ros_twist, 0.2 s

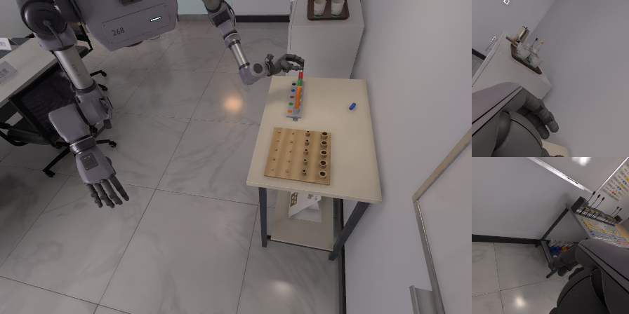R 380 -280 242, 0 0 -100, 100 0 0, 96, tips 15 -12 123, 26 105 124, 5 106 125, -16 106 122, -40 102 103. L 168 612 196, 65 73 -24, 74 -67 -4, 30, tips 15 -24 125, 22 -69 126, 5 -69 126, -11 -40 63, -27 -39 56. Base. Camera 956 -136 849, -58 26 -77, 52 85 -10

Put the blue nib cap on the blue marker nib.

right_twist: {linear: {x: 0.000, y: 0.000, z: 0.000}, angular: {x: 0.00, y: 0.00, z: 0.00}}
right_gripper: {position: 0.096}
right_thumb: {thumb_x: 0.000, thumb_y: 0.000, thumb_z: 0.000}
right_index: {index_x: 0.000, index_y: 0.000, index_z: 0.000}
right_middle: {middle_x: 0.000, middle_y: 0.000, middle_z: 0.000}
right_ring: {ring_x: 0.000, ring_y: 0.000, ring_z: 0.000}
right_little: {little_x: 0.000, little_y: 0.000, little_z: 0.000}
left_twist: {linear: {x: -0.001, y: -0.001, z: 0.043}, angular: {x: 0.00, y: 0.00, z: 0.00}}
left_gripper: {position: 0.029}
left_thumb: {thumb_x: 0.000, thumb_y: 0.000, thumb_z: 0.000}
left_index: {index_x: 0.000, index_y: 0.000, index_z: 0.000}
left_middle: {middle_x: 0.000, middle_y: 0.000, middle_z: 0.000}
left_ring: {ring_x: 0.002, ring_y: 0.000, ring_z: 0.010}
left_little: {little_x: 0.001, little_y: 0.002, little_z: 0.008}
cmd_vel: {linear: {x: 0.000, y: 0.000}, angular: {z: 0.00}}
